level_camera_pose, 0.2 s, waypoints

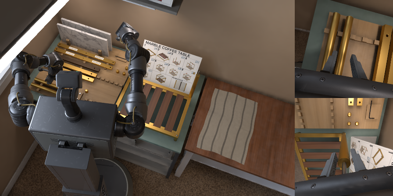R -23 1534 1175, 0 100 0, 12 0 99, 36. L -583 1756 1106, -39 91 15, 35 0 94, 35. Base. Camera 1849, 5 87 49, 100 -5 0
R494883544500600500512500599036 L354939527461591515535500594035 B500500500

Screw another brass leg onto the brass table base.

R494883544500600500461500592036 L354939526
